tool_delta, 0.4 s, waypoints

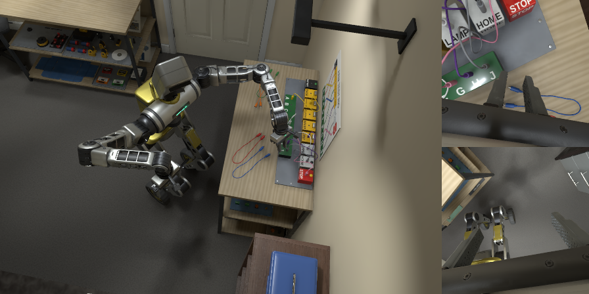R -184 1299 555, 0 100 0, -64 0 -77, 110. L 351 1489 847, 19 96 -22, -75 0 -66, 26. Base. Camera 1634, 2 87 49, 100 -3 0

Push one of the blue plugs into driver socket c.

L467504507494471543500 B500500500
